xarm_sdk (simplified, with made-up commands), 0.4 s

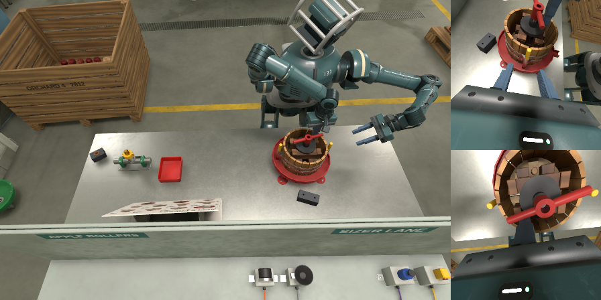R 344 -6 223, 0 0 -100, 9 -100 0, 0. L 381 166 227, -1 -79 -62, -100 1 0, 50. Base. Camera 1004 -373 1116, -55 -3 -84, 2 100 -5
right.set_servo_cartesian([344.5, -6.1, 222.8, 179.8, 0.2, 5.3])
right.set_gripper_position(0)
left.set_servo_cartesian([381.0, 166.4, 227.3, -179.8, -51.8, -90.7])
left.set_gripper_position(390)
base.move(0.0, 0.0, 0.0)

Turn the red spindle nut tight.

right.set_servo_cartesian([409.4, -16.0, 222.1, 180.0, 0.2, 5.3])
left.set_servo_cartesian([381.3, 166.4, 227.3, -179.9, -52.0, -90.6])
base.move(-0.1, -0.2, 0.0)
